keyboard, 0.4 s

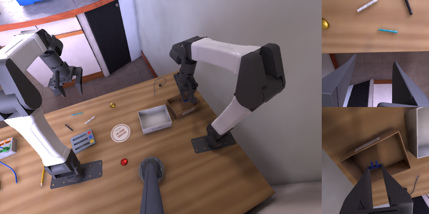R 119 538 389, 1 100 0, -98 1 -22, 24. L -414 521 406, 1 100 0, -98 1 -19, 75. Camera 632, 0 84 54, 100 0 0

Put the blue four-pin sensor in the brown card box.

R> f13 x3
